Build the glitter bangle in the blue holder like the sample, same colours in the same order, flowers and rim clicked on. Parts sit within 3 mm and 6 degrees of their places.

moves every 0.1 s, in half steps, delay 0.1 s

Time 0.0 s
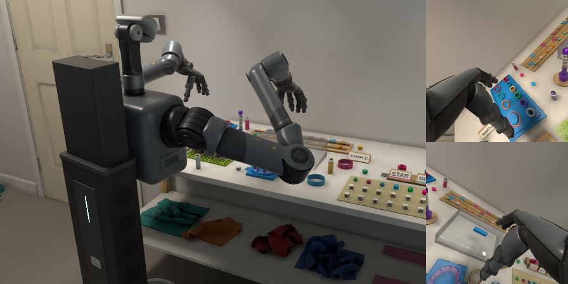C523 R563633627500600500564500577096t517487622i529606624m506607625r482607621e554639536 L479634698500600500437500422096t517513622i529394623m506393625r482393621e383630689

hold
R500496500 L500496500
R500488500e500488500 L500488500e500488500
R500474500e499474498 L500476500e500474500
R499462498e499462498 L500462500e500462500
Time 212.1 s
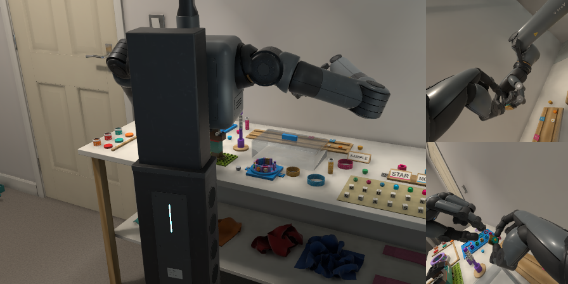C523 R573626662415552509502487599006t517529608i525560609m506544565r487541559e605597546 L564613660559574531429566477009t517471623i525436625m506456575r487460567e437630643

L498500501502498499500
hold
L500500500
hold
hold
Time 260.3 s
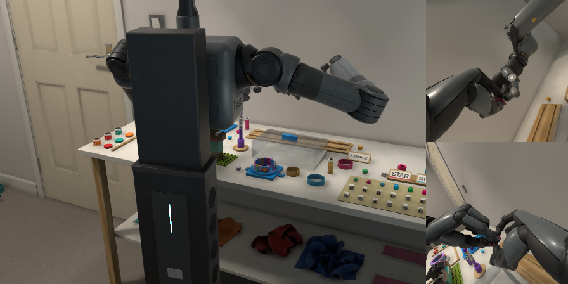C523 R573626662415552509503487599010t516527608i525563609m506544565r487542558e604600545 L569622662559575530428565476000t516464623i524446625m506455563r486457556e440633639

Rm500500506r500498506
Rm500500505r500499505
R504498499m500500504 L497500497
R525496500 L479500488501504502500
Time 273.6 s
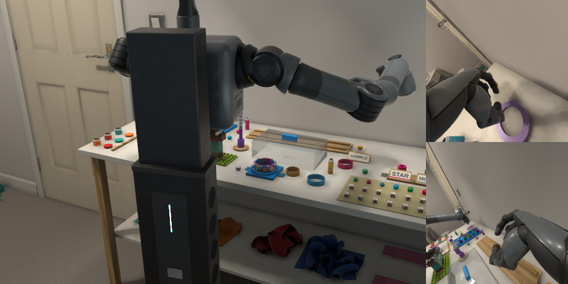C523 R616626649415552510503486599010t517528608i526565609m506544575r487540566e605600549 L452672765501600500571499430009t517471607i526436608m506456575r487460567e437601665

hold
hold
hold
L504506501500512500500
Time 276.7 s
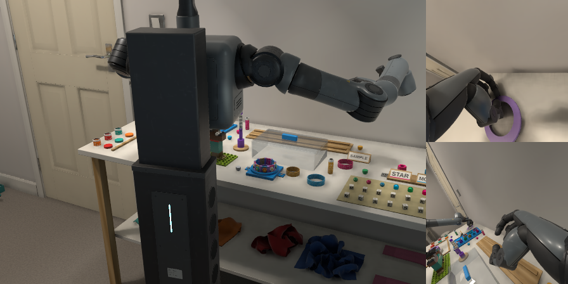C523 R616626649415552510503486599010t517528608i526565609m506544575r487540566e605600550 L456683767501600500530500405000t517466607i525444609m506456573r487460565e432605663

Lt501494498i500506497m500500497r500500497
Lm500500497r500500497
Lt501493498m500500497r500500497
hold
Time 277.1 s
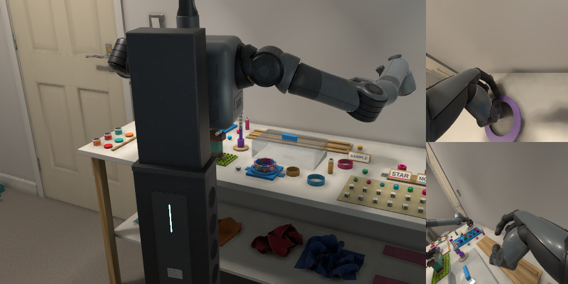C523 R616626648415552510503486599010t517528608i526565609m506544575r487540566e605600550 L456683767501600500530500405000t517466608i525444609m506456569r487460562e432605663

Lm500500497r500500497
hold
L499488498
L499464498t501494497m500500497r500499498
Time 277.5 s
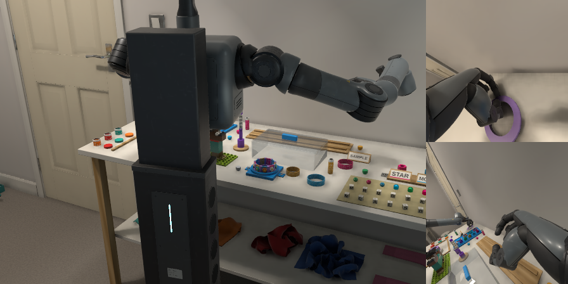C523 R616626648415552510503486599010t517528608i526565609m506544575r487540566e605600550 L457682767501600500530500405000t517466608i525444609m506456566r487460558e432605663

L504438494500506500500e442466510
L515416487500518500500
L525410473500524500500m500499499r500498499
L539412460498526501500
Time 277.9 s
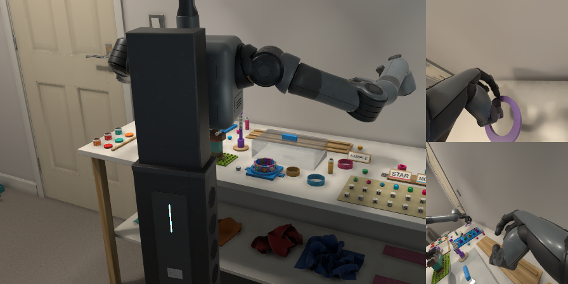C523 R616626649415552510503486599010t517528608i526565609m506544575r487540566e605600550 L459668765500600501522501402000t517466608i525444609m506456563r487459557e420599665

L553422449498528501500
L561430442500530500500
L564440437498528501500e470470497
L566448432498528501500e479472499
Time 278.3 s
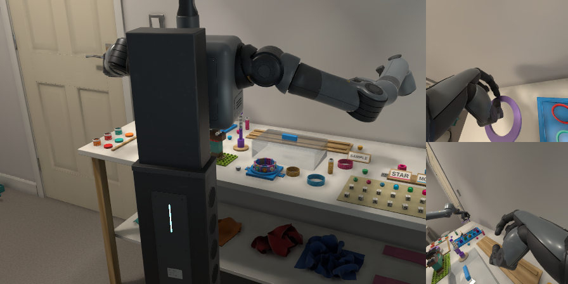C523 R616626649415552510503486599010t517528608i526565609m506544575r487540566e605600550 L470651754500600501502501400000t517466608i525444609m506455563r486457556e408592664

L569452429497528499500e485478499
L569456427497528499500e489484499
L567462423498528501500e494488500
L569470421500528500500e498492501
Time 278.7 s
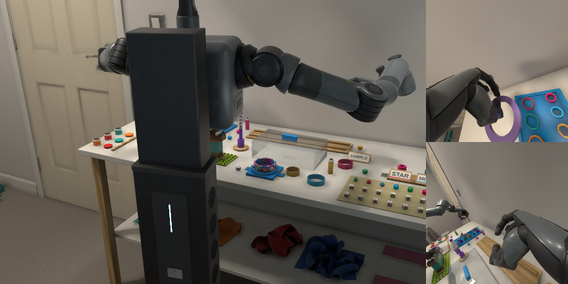C523 R616626648415552510503486599010t517528608i526565609m506544575r487540566e605600550 L485641738500600501481501402000t517466608i525444609m506455563r486457556e405587664

L566474419500528500500e501490502
L565476416498528501500
L562480414498528501500
L562486412497528499500
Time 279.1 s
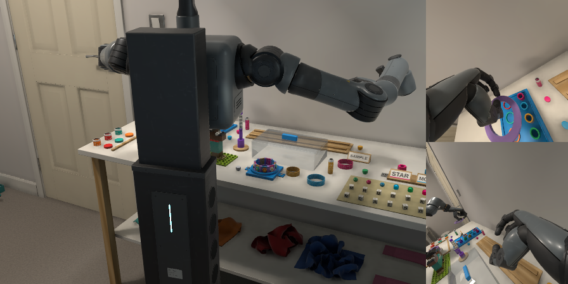C523 R616626648415552510503486599010t517528608i526565609m506544575r487540566e605600550 L500635720500600501461501408000t517466608i525444609m506455563r486457556e405585664

L559492411499528498500
L557494412500526500500
L554498409498526501500e521502508
L554500407500528500500
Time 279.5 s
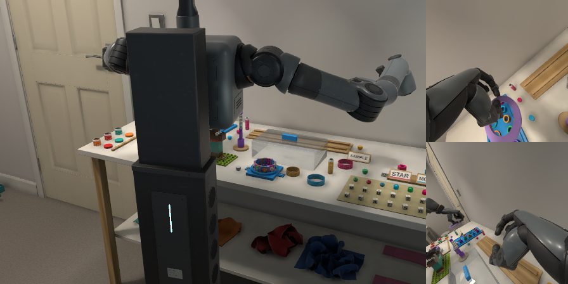C523 R616626649415552510503486599010t517528608i526565609m506544575r487540566e605600550 L513634701500600501443501418000t517466608i525444609m506455563r486457556e408587665

L551502405500528500500
L550506403498528501500
L547510405498528501500
L544514403500528500500
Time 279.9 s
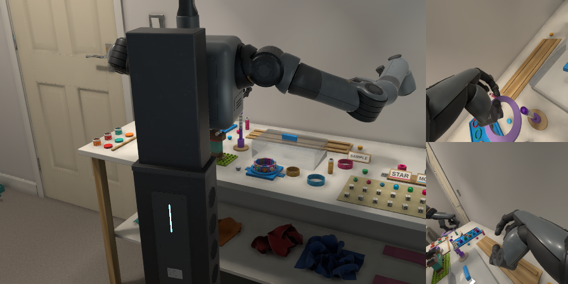C523 R616626648415552510503486599010t517528608i526565609m506544575r487540566e605600550 L525635680500600500427500432000t517466608i525444609m506455563r486457556e415589667

L544516403500526500500e539516504
L542518404499526498500e543514503
L540522403499528498500e544518500
L538524403500528500500
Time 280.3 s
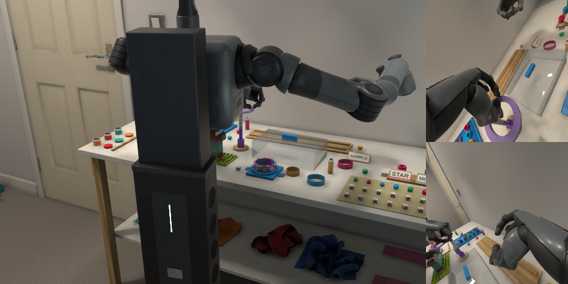C523 R616626648415552510503486599010t517528608i526565609m506544575r487540566e605600550 L534639659500600501414501449000t517466608i525444609m506455563r486457556e423593667

L535528402500528500500
L534530405500526500500
L533536403498528501500
L532540405498528501500
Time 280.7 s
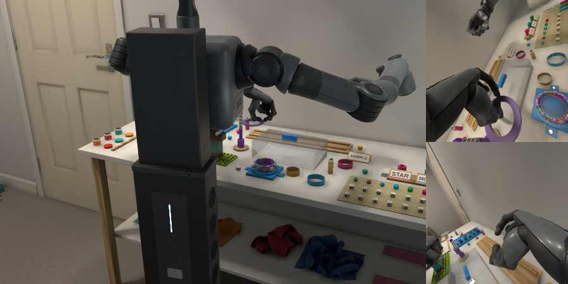C523 R616626649415552510503486599010t517528608i526565609m506544575r487540566e605600550 L543645637500600501405500468000t517466608i525444609m506455563r486457556e435598666

L530544410499526498500e549522484
L526552413499528498500
L522556432500524500500
L513558458500516500500
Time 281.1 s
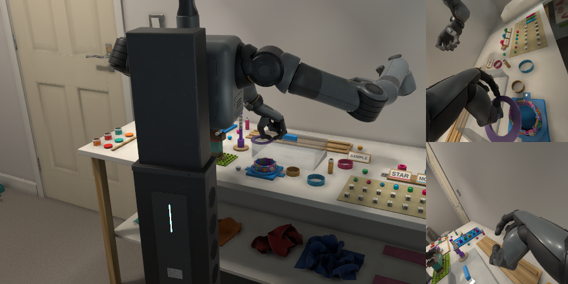C523 R616626648415552510503486599010t517528608i526565609m506544575r487540566e605600550 L549656618500600501401500488000t517466608i525444609m506455563r486457556e446603663

L506542481499508498500
L500520494
hold
hold
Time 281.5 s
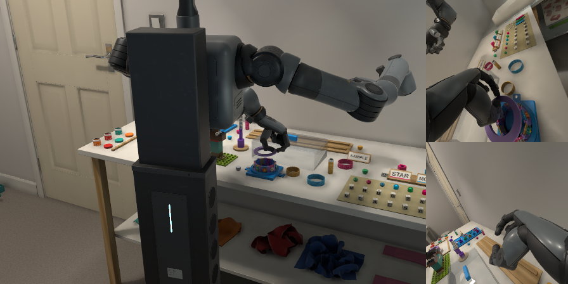C523 R616626649415552510503486599010t517528608i526565609m506544575r487540566e605600550 L550663614501600501400501494000t517466608i525444609m506455563r486457556e449608660

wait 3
L500500500
hold
hold
L500512500
L500524500499500503500
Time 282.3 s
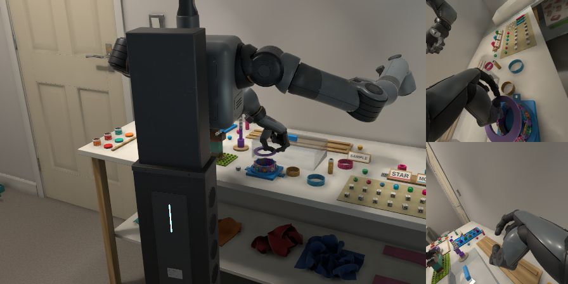C523 R616626648415552510503486599010t517528608i526565609m506544575r487540566e605600550 L550663614501600501400501493000t517466608i525444609m506455563r486457556e449608660

L500530500
L500528500
L500516500
hold
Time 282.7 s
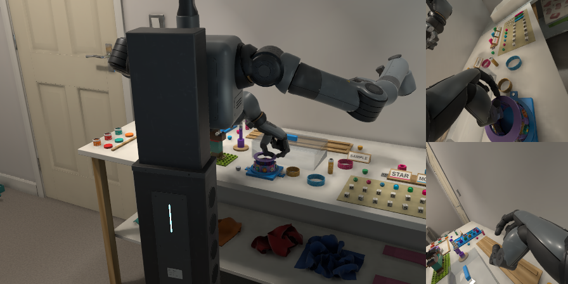C523 R616626649415552510503486599010t517528608i526565609m506544575r487540566e605600550 L550669614499600500400499493000t517466608i525444609m506455563r486457556e449610658

hold
hold
hold
L500508500
L499516498
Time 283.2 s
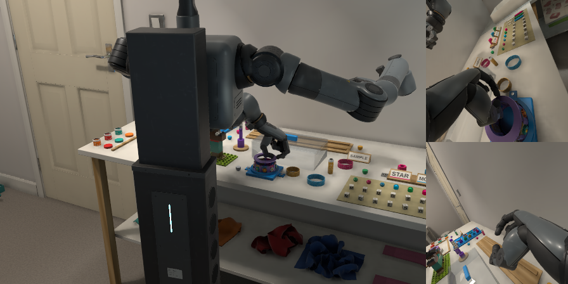C523 R616626648415552510503486599010t517528608i526565609m506544575r487540566e605600550 L551670614500600500400500493000t517466608i525444609m506455563r486457556e449611658

L499516498
L500510500
hold
hold
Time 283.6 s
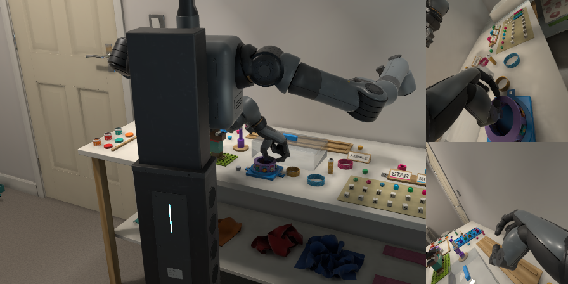C523 R616626648415552510503486599010t517528608i526565609m506544575r487540566e605600550 L551673614499600500400499493000t517466608i525444609m506455563r486457556e449612657

L500500500
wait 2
Lt501497498i500503498
Lt500500501i500501500
Lt500501500i500499500
Lt500502500i500498500
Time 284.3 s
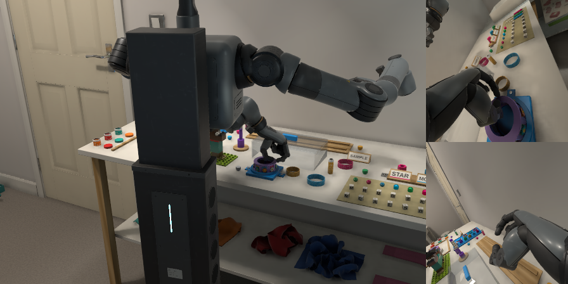C523 R616626649415552510503486599010t517528608i526565609m506544575r487540566e605600550 L551673614500600500400500493000t517466608i525444610m506455563r486457556e449612657

Lt500503500i500496500m500500501
Lt500508500i501491500m500501505r500501505
Lt500512500i501487500m500500506
Lt500515500i502484500m500500506r500501505
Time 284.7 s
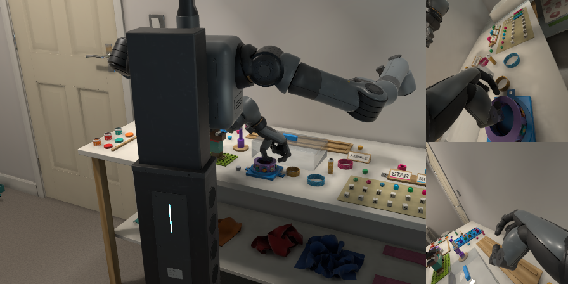C523 R616626648415552510503486599010t517528608i526565609m506544575r487540566e605600550 L551673614500600500400500493008t517472608i525437609m506456566r487458559e449612657

Lt500517507i502483505m500500506r500501505
Lt500511506i501488506m500500505r500501505
Lm500500504r500501504
hold
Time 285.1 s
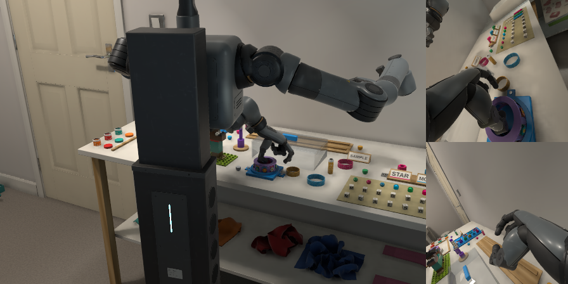C523 R616626648415552510503486599010t517528608i526565609m506544575r487540566e605600550 L551673614500600500400500493035t517489614i527418615m506456573r487459565e449612657

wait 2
L498494501
L498482501
L496472501e502482512
L492472501
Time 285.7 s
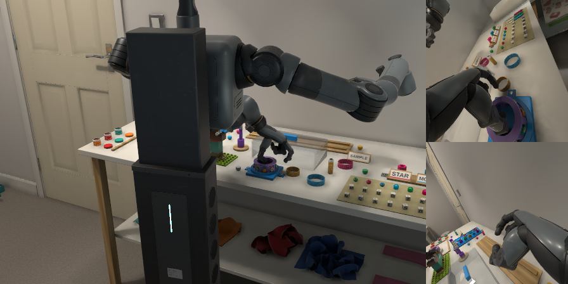C523 R616626648415552510503486599010t517528608i526565609m506544575r487540566e605600550 L550670614500600500400500493036t517490614i527417615m506456575r487460566e449610658

L482478502
L474486504
L468494506
L466498507
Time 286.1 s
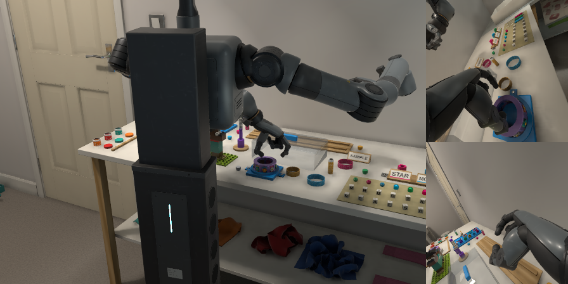C523 R616626648415552510503486599010t517528608i526565609m506544575r487540566e605600550 L547666614500600500400500493036t517490614i527417615m506456575r487460566e446609660

L472500505
L486502502500500500500
hold
hold
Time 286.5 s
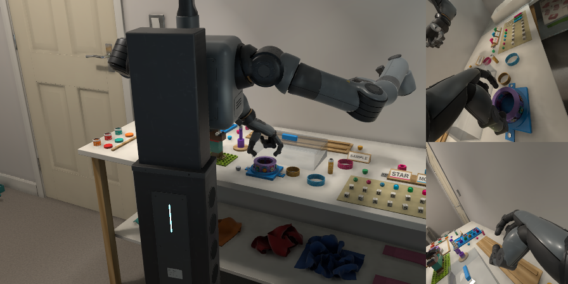C523 R616626649415552510503486599010t517528608i526565609m506544575r487540566e605600550 L541666615500600500400500493036t517490614i527417615m506456575r487460566e440609661

hold
hold
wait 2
L500516500
L502530499
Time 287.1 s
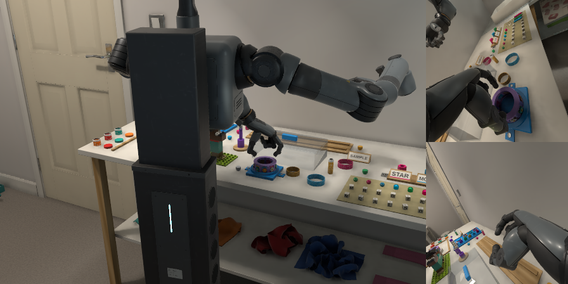C523 R616626649415552510503486599010t517528608i526565609m506544575r487540566e605600550 L542666615500600500400500493036t517490614i527417615m506456575r487460566e440609661

L500530500
L501522502
L498524501
L498530501
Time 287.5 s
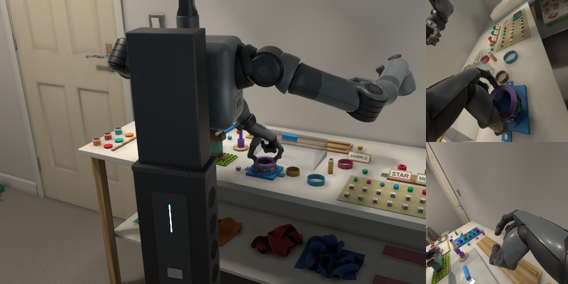C523 R615626648415552510503486599010t517528608i526565609m506544575r487540566e605600550 L542671615501600500400501494037t517491614i527418615m506456575r487460566e440611659

L499530503
Li500499501
hold
L498526501
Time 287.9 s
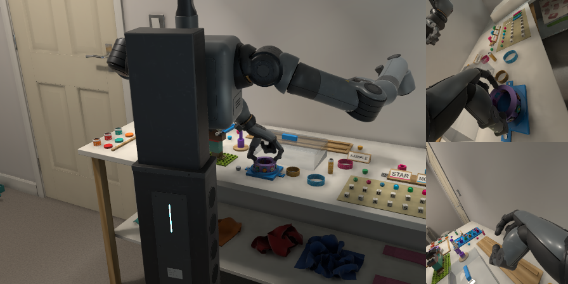C523 R615626648415552510503486599010t517528608i526565609m506544575r487540566e605600550 L542671615500600500400500494037t517491613i527418614m506456575r487460566e440611659

L498512501502500499500e498500501
L498496501
L498480501t501499501
L500468500
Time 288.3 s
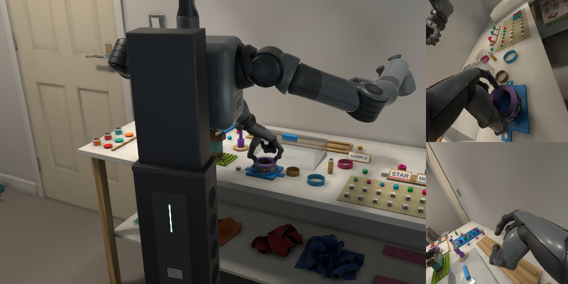C523 R616626649415552510503486599010t517528608i526565609m506544575r487540566e605600550 L542670615500600500400500494037t517490614i527417615m506456575r487460566e440610660

L498476501
hold
L500498500t499500500
hold
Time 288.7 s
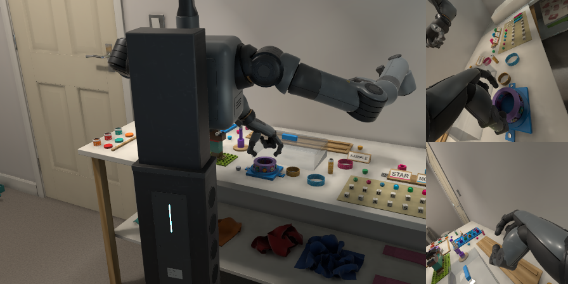C523 R616626648415552510503486599010t517528608i526565609m506544575r487540566e605600549 L542666615501600500400501494037t518490614i527417616m506456575r487460566e440609661

hold
hold
L500480500
L496458501
L485440511
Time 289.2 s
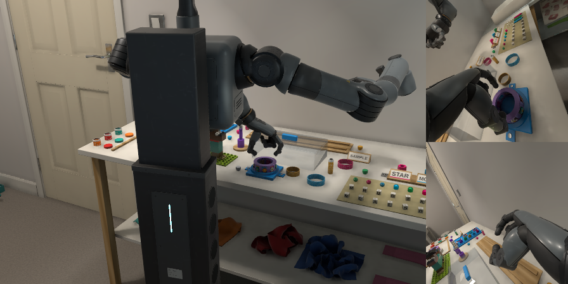C523 R616626648415552510503486599010t517528608i526565609m506544575r487540566e605600549 L542664615501600500400501494036t517490614i527417616m506456575r487460566e441608661

L470430523e470452525
L456428531
L452436533
L459448528
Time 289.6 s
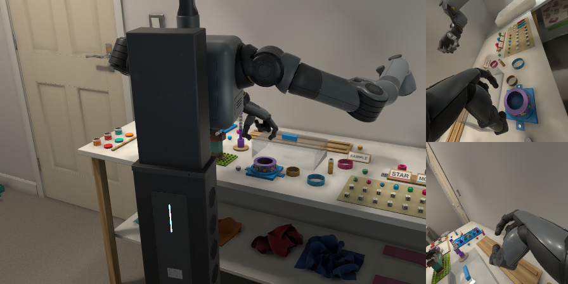C523 R616626648415552510503486599010t517528608i526565609m506544575r487540566e605600550 L536650620501600500400501494036t517490614i527417616m506456575r487460566e434599666

L470460523
L483478512
hold
hold
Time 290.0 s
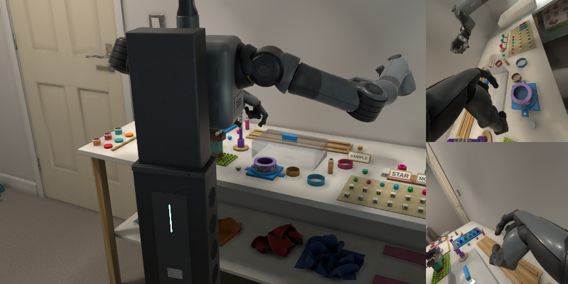C523 R616626649415552510503486599010t517528608i526565609m506544575r487540566e605600550 L529641625501600500400501494036t517490614i527417616m506456575r487460566e425592668

hold
hold
hold
hold
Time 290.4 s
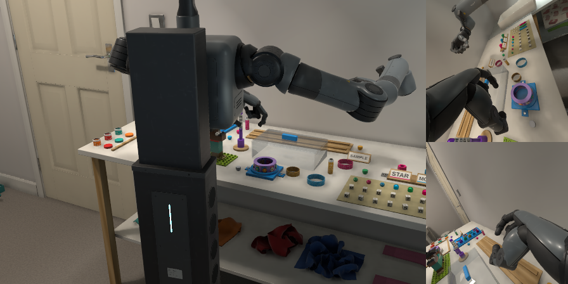C523 R616626649415552510503486599010t517528608i526565609m506544575r487540566e605600550 L529641625501600500400501494036t517490614i527417616m506456575r487460566e425592668

hold
hold
hold
hold
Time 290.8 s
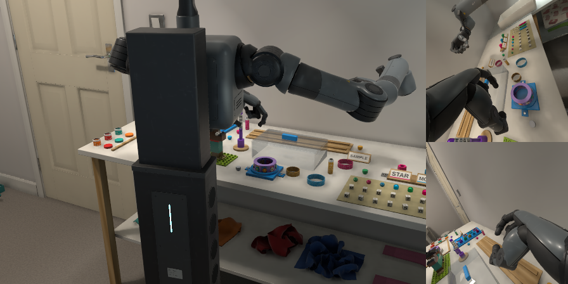C523 R616626648415552510503486599010t517528608i526565609m506544575r487540566e605600550 L529641625501600500400501494036t517490614i527417616m506456575r487460566e425592668

done
